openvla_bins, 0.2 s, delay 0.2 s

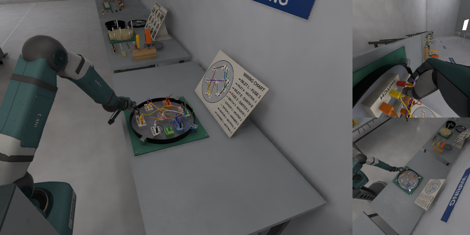R -198 -35 1097, 62 39 68, -40 -59 70, 8, tips 15 30 125, 16 63 125, 6 44 74. Base. Camera 766, 0 -76 -65

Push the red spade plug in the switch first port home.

128 128 128 128 128 128 1 128 133 128 128 124 128 128 128 128 128 128 128
